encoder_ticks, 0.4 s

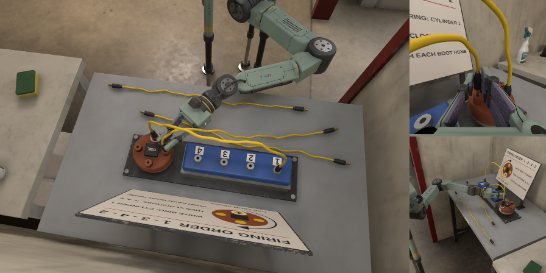R joints -41 94 80 115 150 28 -67, 813 -305 150, 66 -75 -7, -75 -67 1, 15. Torso joints 529. Base. Camera 1116 -191 922, -38 0 -93, 6 100 -2
1576,3118,2962,3353,3753,2365,1281,15,529,0,0,2048

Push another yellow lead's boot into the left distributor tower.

1581,3079,2958,3357,3755,2377,1317,0,531,0,0,2048
